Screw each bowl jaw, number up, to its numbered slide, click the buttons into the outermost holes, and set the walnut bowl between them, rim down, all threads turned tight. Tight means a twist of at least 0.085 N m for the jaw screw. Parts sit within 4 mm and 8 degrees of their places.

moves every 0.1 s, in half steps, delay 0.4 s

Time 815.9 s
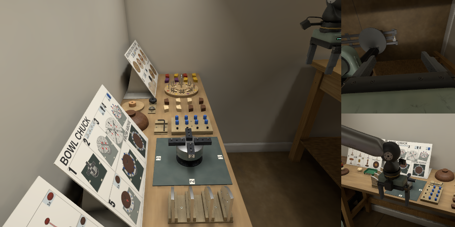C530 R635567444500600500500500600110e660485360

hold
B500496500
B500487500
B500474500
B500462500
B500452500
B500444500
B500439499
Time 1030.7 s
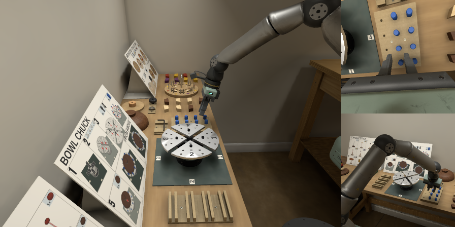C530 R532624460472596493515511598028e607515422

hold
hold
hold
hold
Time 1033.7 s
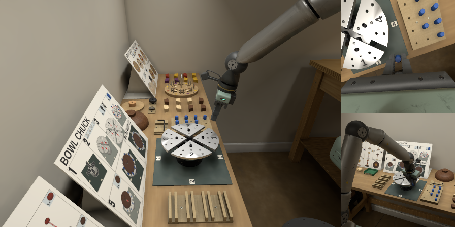C530 R539611427475597506524500597015e617498392

R489518458500492500500e490508478
R497514483
R499510496
R500504498
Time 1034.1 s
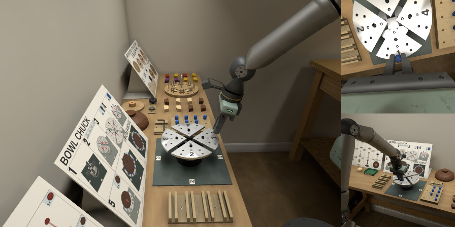C530 R536610403475597503512500599015e619497383

hold
hold
hold
R500504500
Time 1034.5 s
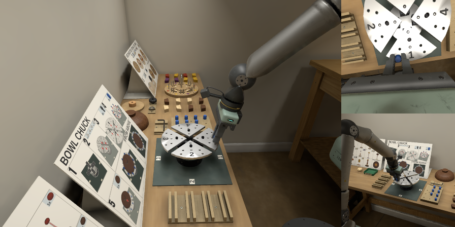C530 R535613397475597502509500600015e617498380

R500510500
R498512500
R500514500
R500514500
R500518500500500500500
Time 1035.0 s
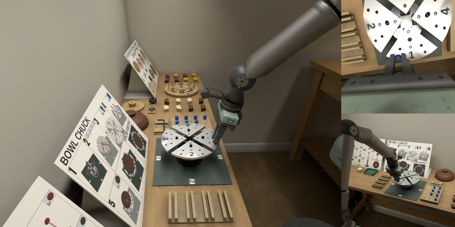C530 R535614397475597502509500600015e617498380

R500520500
R500518500
hold
hold
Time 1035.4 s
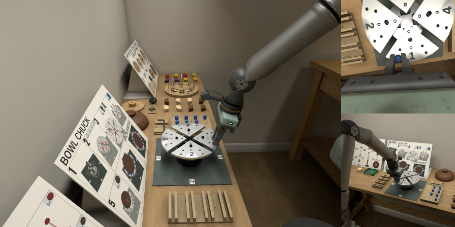C530 R534615397474597502509500600015e616499380

R500508500
R500500500
R500498500
hold
hold
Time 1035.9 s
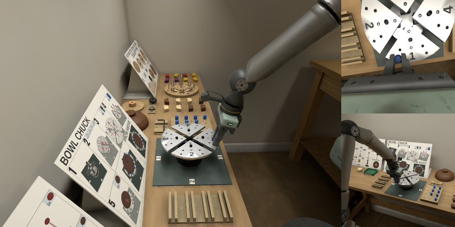C530 R534616397474596502509500600015e616499380

R500498500500500500513
hold
hold
hold
R500494500
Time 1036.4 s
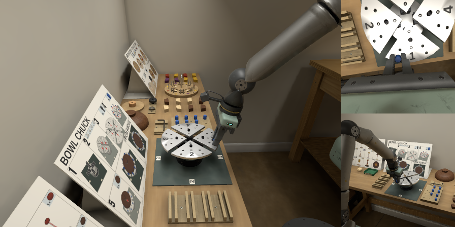C530 R534616397474597502509500600015e616499380

R500486500
R499470508
R496450522500504500500
R494450550500510500500
R487470587500516500500
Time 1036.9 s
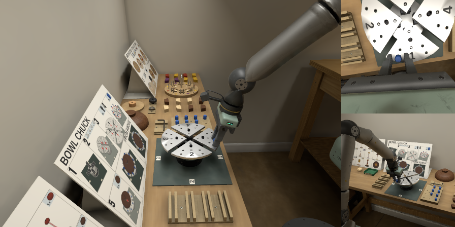C530 R534615397474597502509500600028e616499380

R482494617500520500500
R483514623500520500500
R484528619500518500500
R484538617502518500500
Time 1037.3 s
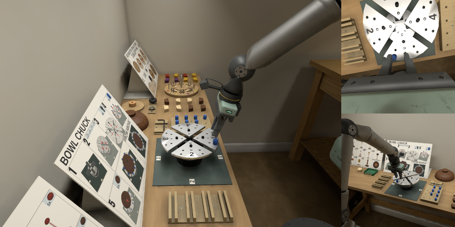C530 R534606402474597503512500599028e620497382

R487548613502518500500
R488556609502518500500
R488562597500516500500
R491566576500514502500
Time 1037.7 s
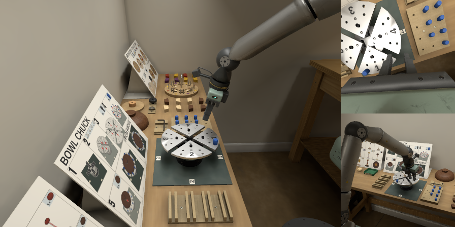C530 R530608429475597506527500596028e612502391

R494558550500510502500
R498542524
R499524508502502500500
hold
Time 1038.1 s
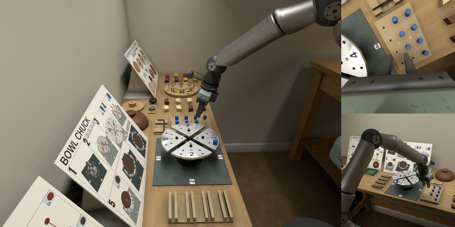C530 R527620453477597510539500592028e601513403

hold
hold
hold
hold
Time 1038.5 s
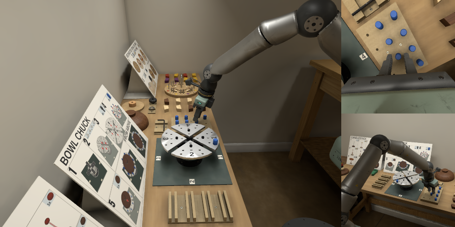C530 R526630460477597511544500590028e597520408

R500512502
R500524502
R500524500
R500516498500500502500
R500508500
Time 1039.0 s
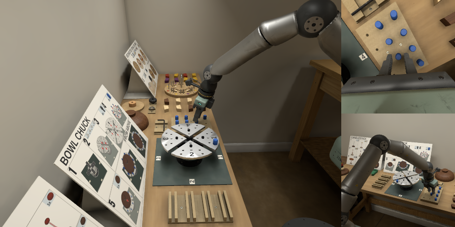C530 R526630460477597512544500590028e597520408

hold
hold
R500500500500500500472
hold
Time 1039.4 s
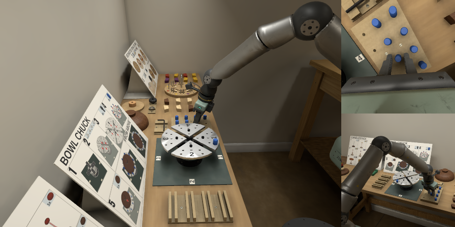C530 R526635460476597511544500590028e595522409

hold
hold
hold
hold
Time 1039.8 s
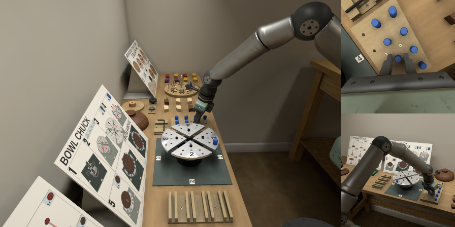C530 R526635460476596511544500590015e595522410

R500492500
R501480496
R501454480500494500500
R503432458500488498500
R505424432498484498500e533448451
R505430412498482498500
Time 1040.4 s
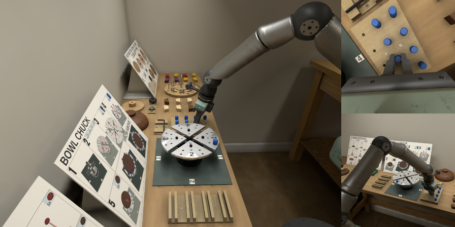C530 R526634460476596511544500590015e596522409

R503438399500484498500
R502448393500484500500
R496458390500482500500
R495464388498482500500
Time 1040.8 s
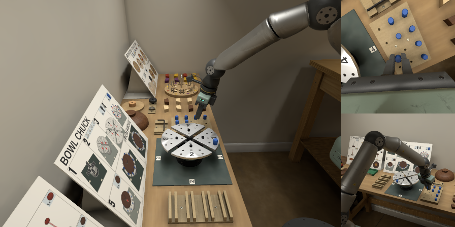C530 R526621451476597509537500593015e601513403

R491474383498482500500
R489484383500484500500
R486498382500482500500
R485510386500482500500
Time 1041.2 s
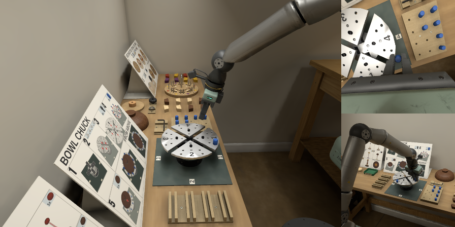C530 R527609428475597506524500597015e610503391

R485524406500484500500
R488534429500486500500
R493532460500490500500
R497522483
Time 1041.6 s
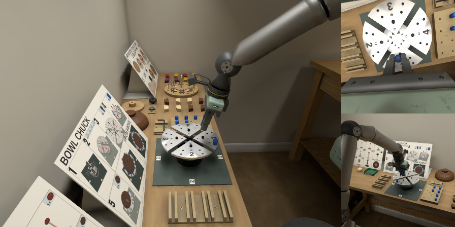C530 R525605401474597503511500599015e614500381

R499512496
hold
hold
hold
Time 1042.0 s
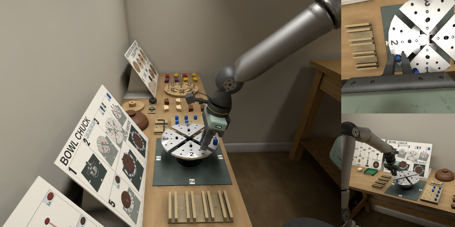C530 R522611385474597500500500600015e611503376

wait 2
R500506500502500500500
R500510500504500503500
R500512500
R500512500
R500516500
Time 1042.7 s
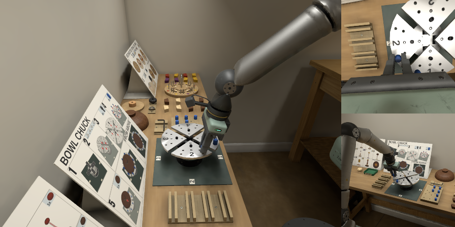C530 R522613385474597500500500600015e610503376

R500518500
R500520500
R500518500
hold
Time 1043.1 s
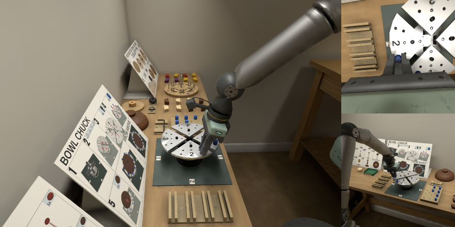C530 R522615385473596502500498600015e610504375

hold
R500508500
R500500500
R500498500
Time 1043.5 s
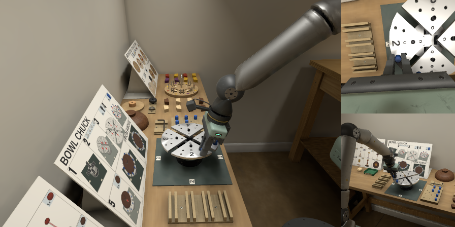C530 R522616384472596502500498600015e609504375

hold
hold
R500498500500500500513
hold
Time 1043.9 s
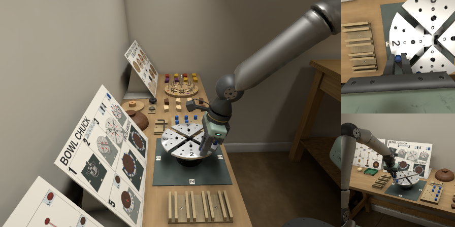C530 R522616384473596502500498600015e609504375

hold
hold
R500496500
R500486500
R499468508
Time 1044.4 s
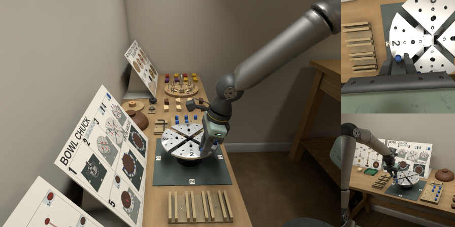C530 R522616384473596502500498600028e609504375

R497446520500504500500
R494444548498510500500
R490460583498516500500
R485484613498520498500
R486504619498518498500e471520538
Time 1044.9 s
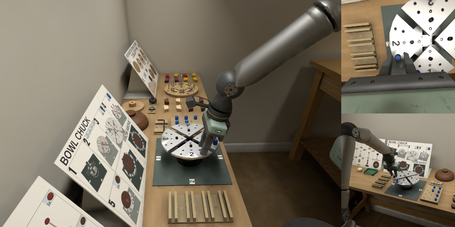C530 R522612385473596502500498600028e611503375

R486520619498518500500
R488528618500518500500
R490536618500516500500
R491544614500516500500
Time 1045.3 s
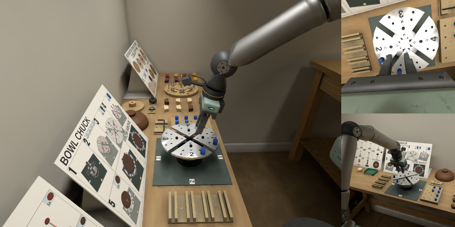C530 R520603402474596504511499599028e611502381

R492550610500518500500
R492556606500518502500
R496560597502516502500
R497562581502514500500
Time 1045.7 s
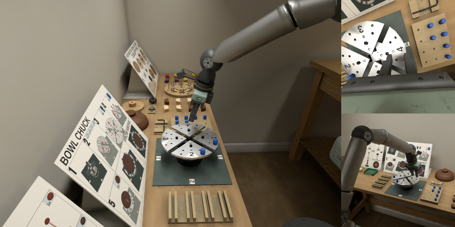C530 R517609428475597506524500597028e603509392

R497552554502510500500
R499536528500506502500
R500520510
hold
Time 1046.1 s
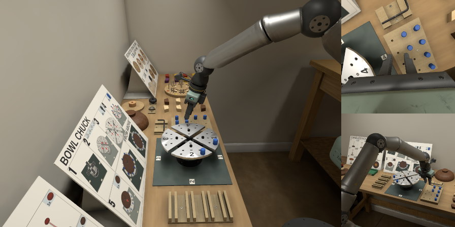C530 R515621452476597509537500593028e595520404

hold
hold
hold
hold
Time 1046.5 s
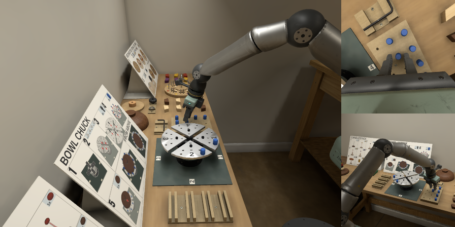C530 R514630460476597510541501591028e592526409

R500512500
R498524500
R498524500
R500516500
hold
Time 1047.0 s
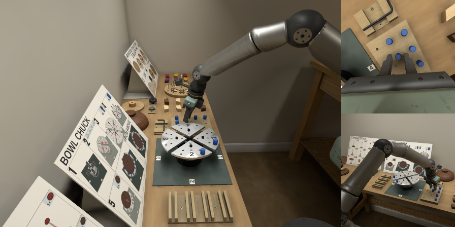C530 R514630460476597510541501591028e592526409

hold
R500500500502500500472
hold
hold
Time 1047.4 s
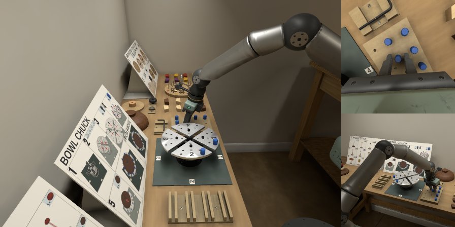C530 R514635460476597510541501591028e590529410

hold
hold
hold
R500492500
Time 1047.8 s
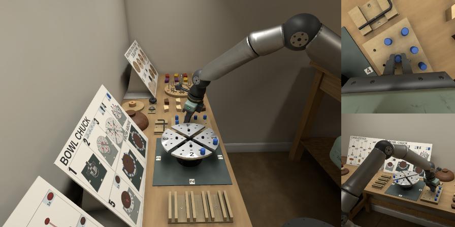C530 R514635460476596511541500591015e590529409

R499478496
R497452479500494498500
R493428460500488498500
R489420433498486500500
R488426413498484500500
R486436400500484498500e520462441
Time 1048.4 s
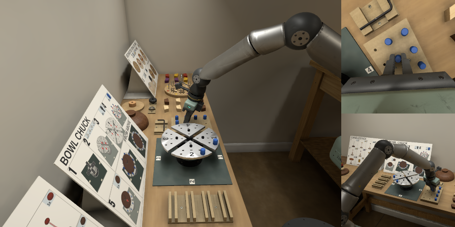C530 R514633459476596511541500591015e591528409

R483444396500484498500e518468440
R484454390500484498500e517472446
R485462388500484500500e517478450
R483474384500484500500e514484452
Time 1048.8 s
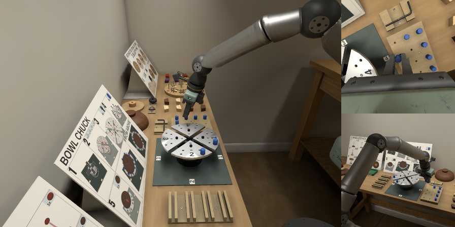C530 R512616446475597508532500595015e596518401

R484486382498484500500e508490453
R484500382498482500500
R485516384500482500500
R488530405500486500500
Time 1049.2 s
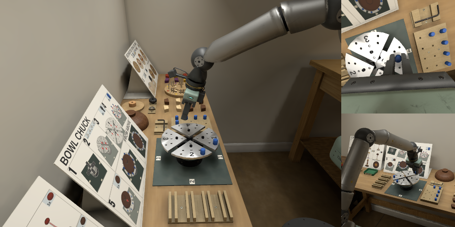C530 R509606421475597506520500598015e601511389

R492540428500488502500
R493534458500490502500
R497524481
hold
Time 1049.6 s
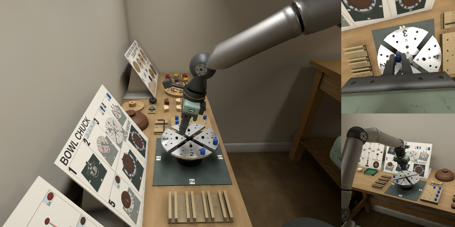C530 R506605395475597502507500600015e601511378

R500504498
R502500500
hold
hold
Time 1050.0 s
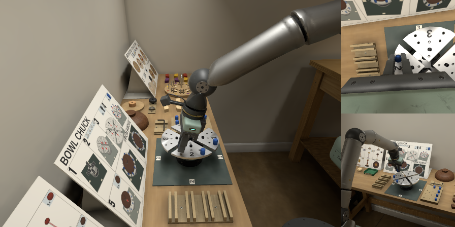C530 R504613385474597500500500600015e599513375

R498504500
R498510502
R500512502
R500512500
R500516500
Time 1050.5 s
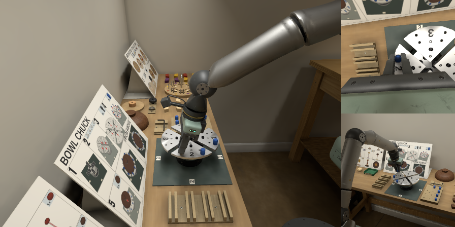C530 R505613384474597500500500600015e599513375

R500518500500500500500
R500520500
R500520500
hold
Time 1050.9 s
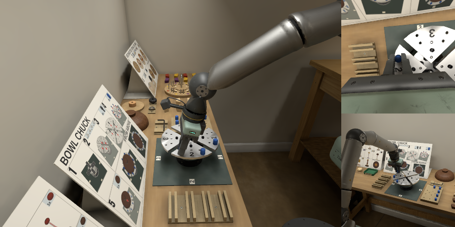C530 R504615384474596500500500600015e598514375

hold
R500508500
R500500500
R500498500
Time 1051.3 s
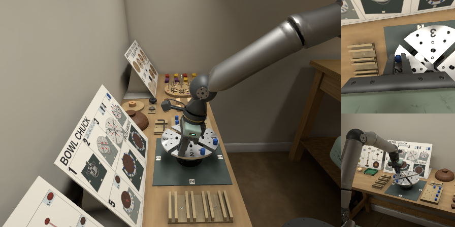C530 R504616384473596500500500600015e598514375

hold
hold
R500496500500500500513
hold
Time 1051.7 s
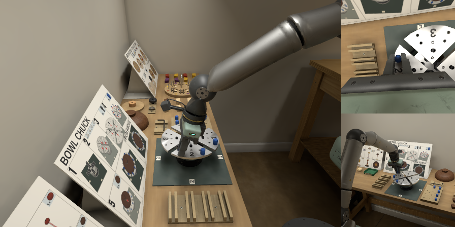C530 R504616384474596500500500600015e598514375

hold
hold
R500496500
R500488500
R501472508498502500500
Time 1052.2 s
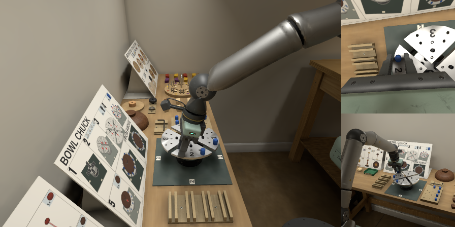C530 R504615384474596500500500600028e598514375

R500450522498506500500
R499444553498512500500
R499458589500516500500
R499480613500518500500
R498496621500518500500
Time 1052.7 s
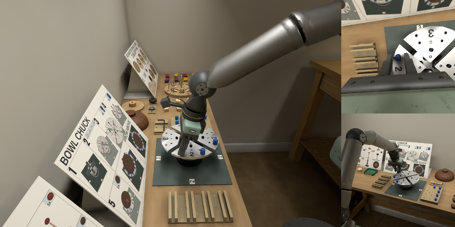C530 R504612385474597500500501600028e599513375

R498512619500516498500
R500524620500516498500
R500534618500516500500
R499544613500516500500
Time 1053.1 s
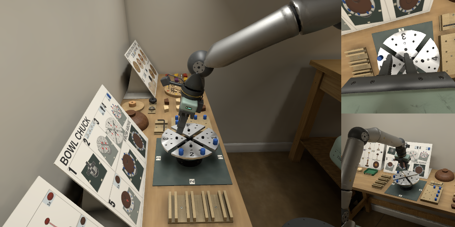C530 R504603403474596502512501599028e601511382

R498552609502516500500e472548546
R499560603502514500500e472554546
R501564591502514502500e472554546
R499566577502512502500
